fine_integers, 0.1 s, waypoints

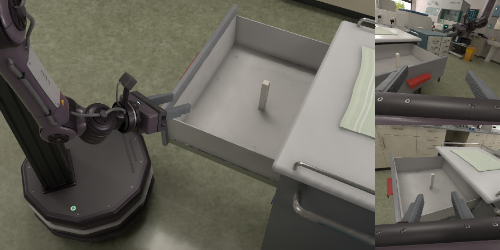R 291 -429 1019, 88 30 -37, 39 -89 23, 51. L 383 69 992, -8 -99 -7, -99 7 11, 110. Camera 133 -1082 1834, 16 58 -80, 95 -30 -3
29115,-42867,101949,-24601,-7252,-17406,5144,38337,6921,99216,12567,-12202,10441,11000

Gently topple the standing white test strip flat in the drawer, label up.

36935,-37992,99949,-27712,-1509,-15646,3584,38287,6896,99249,12559,-12207,10453,11000
